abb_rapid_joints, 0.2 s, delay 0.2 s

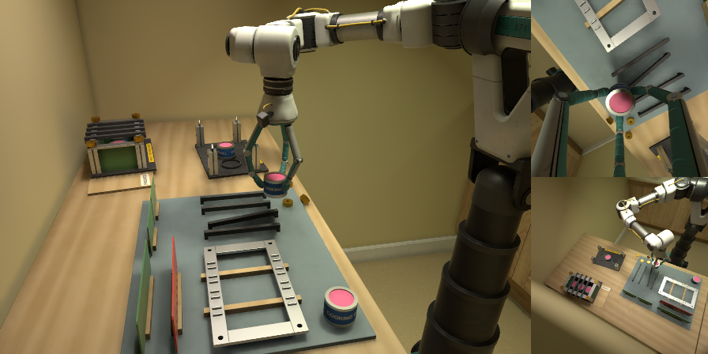R joints 75 57 -78 113 -98 92 -57, 430 -199 115, 0 1 -100, 38 -93 -1, 48, tips 0 -28 199, 27 16 199, -27 16 199. Torso joints 424. Base. Camera 683 558 521, -26 -86 -44, -96 28 1
MoveAbsJ [75.3,57.0,-78.0,113.1,-98.0,92.3,-57.0], vmax, fine, tool0;
g_MoveTo 47.8;
Set_thumb [0.0,-27.8,198.9];
Set_index [26.8,16.0,199.3];
Set_middle [-27.4,16.3,199.5];
Set_torso [423.5];
Set_base [0.0,0.0,0.0];

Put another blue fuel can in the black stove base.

MoveAbsJ [75.9,72.7,-78.0,106.5,-95.2,89.5,-75.7], vmax, fine, tool0;
g_MoveTo 33.2;
Set_thumb [0.0,-12.0,194.7];
Set_index [5.6,3.4,192.6];
Set_middle [-5.8,3.3,192.7];
